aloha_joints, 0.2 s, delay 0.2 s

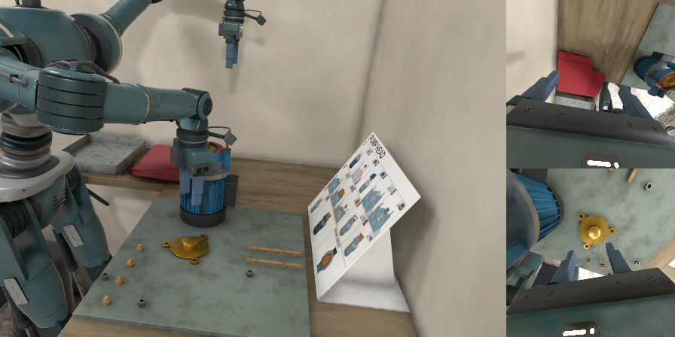R joints 90 34 -101 106 -92 80 -145, 425 -112 154, -1 -1 -100, 60 -80 0, 55. L joints -25 129 31 92 125 -89 20, 440 373 395, 0 0 -100, 0 -100 0, 110. Torso joints 465. Base. Camera 602 -899 553, -5 93 -38, 99 8 8
[-0.439, 2.260, 0.538, 1.597, 2.184, -1.548, 0.354, 1.00, 1.572, 0.593, -1.758, 1.847, -1.611, 1.400, -2.528, 0.50, 0.465, 0.000, 0.000, 0.000]

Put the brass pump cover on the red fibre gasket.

[-0.438, 2.261, 0.539, 1.596, 2.185, -1.550, 0.354, 1.00, 1.457, 0.585, -1.831, 1.782, -1.734, 1.286, -2.781, 0.50, 0.465, 0.000, 0.000, 0.000]
